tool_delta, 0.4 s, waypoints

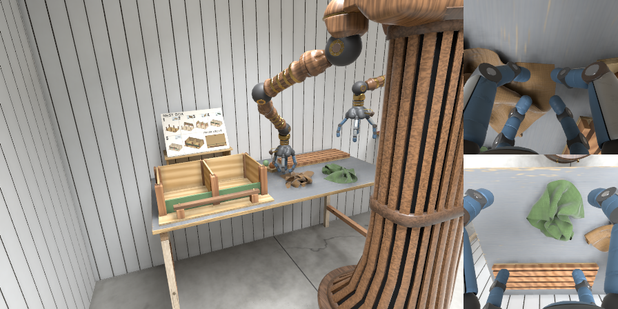R 739 405 1542, 0 100 0, -88 0 47, 180, tips 0 -99 179, 100 0 179, 0 100 179, -100 0 179. L 317 636 1625, 0 100 -1, -95 1 32, 50, tips 0 35 179, 35 0 179, 0 -35 179, -34 0 178. Base. Camera 683, -2 30 96, 100 7 0

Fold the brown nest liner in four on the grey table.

R500500500500500500501t500500500i500500500m500499499r500500500 L499500511500500500499t500500500i500500499m500500499r500500500 B500499500
